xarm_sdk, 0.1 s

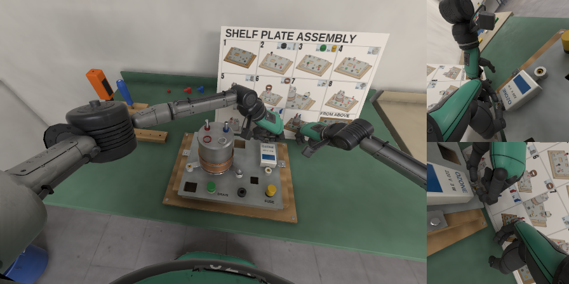R 538 -259 36, 12 -23 -97, 88 47 0, 31, tips 15 24 124, 24 70 126, 6 70 125, -10 40 66, -22 39 59. L 525 -112 62, 18 0 -98, 0 100 0, 6, tips 17 -31 106, 18 -62 108, 7 -43 74, -10 -40 66, -21 -39 60. Base. Head 8 48. Camera 105 11 558, 61 9 -78, 14 -99 -1
right.set_servo_cartesian([537.9, -259.0, 35.6, -179.8, 15.0, 117.9])
right.set_gripper_position(275)
right.move_thumb(15.3, 23.7, 124.4)
right.move_index(24.0, 69.7, 125.8)
right.move_middle(6.1, 69.8, 125.0)
right.move_ring(-10.0, 40.1, 66.2)
right.move_little(-21.6, 39.4, 59.4)
left.set_servo_cartesian([524.8, -111.9, 61.9, 179.9, 10.4, -179.9])
left.set_gripper_position(57)
left.move_thumb(17.4, -31.2, 106.4)
left.move_index(18.1, -62.2, 108.0)
left.move_middle(6.7, -43.1, 74.3)
left.move_ring(-9.8, -40.0, 66.0)
left.move_little(-21.0, -38.8, 59.5)
base.move(0.0, 0.0, 0.0)
head.move(8.1, 48.1)

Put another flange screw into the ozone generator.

right.move_thumb(15.0, 23.4, 124.5)
right.move_index(24.0, 70.3, 125.8)
right.move_ring(-10.0, 40.1, 66.0)
right.move_little(-21.5, 39.1, 59.4)
left.set_servo_cartesian([524.7, -111.9, 61.9, 179.9, 10.4, -180.0])
left.set_gripper_position(0)
left.move_thumb(17.4, -36.2, 106.4)
left.move_index(18.1, -56.9, 108.0)
left.move_middle(6.7, -43.1, 74.4)
left.move_ring(-9.9, -40.0, 66.1)
left.move_little(-20.7, -38.8, 59.6)
base.move(0.0, -0.1, 0.0)
